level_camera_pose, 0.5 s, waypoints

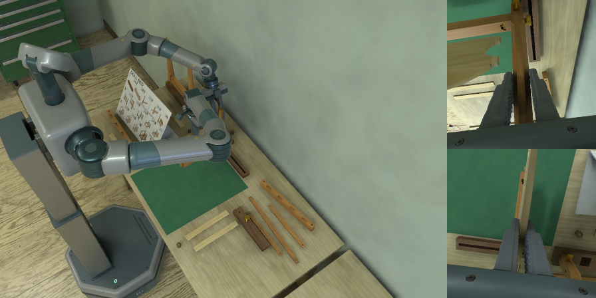R -113 1427 1148, -2 100 -1, -56 0 83, 9. L 6 1394 1234, 22 90 -38, 83 3 55, 24. Base. Camera 2448, 1 80 60, 100 -2 0
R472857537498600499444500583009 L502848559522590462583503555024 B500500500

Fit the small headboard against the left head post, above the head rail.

R475857539498600499444500583000 L502848559522590462583503555001
